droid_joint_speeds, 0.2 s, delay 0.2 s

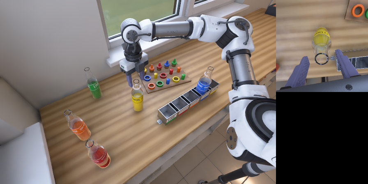R joints 51 110 -80 107 -65 95 -121, 680 54 214, -6 1 -100, 0 -100 -1, 56. Torso joints 592. Base. Camera 315 320 661, 52 -39 -76, -63 -77 -4

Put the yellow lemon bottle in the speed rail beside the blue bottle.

[-0.01, -0.02, -0.03, 0.02, -0.02, -0.02, 0.01, 0.86, 0.000, 0.000, 0.000, 0.00]
